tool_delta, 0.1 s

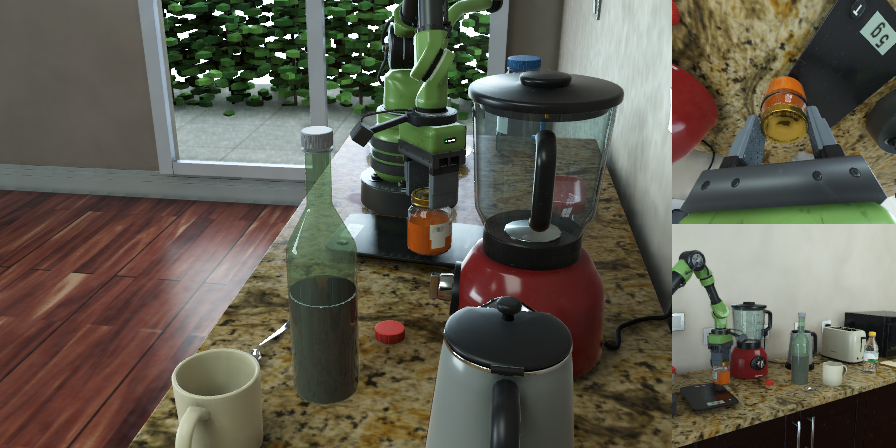R 124 361 965, 0 100 -2, -41 2 91, 53. Camera 1316, -1 39 92, 100 3 0

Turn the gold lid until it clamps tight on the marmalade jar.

R528470505500500491490
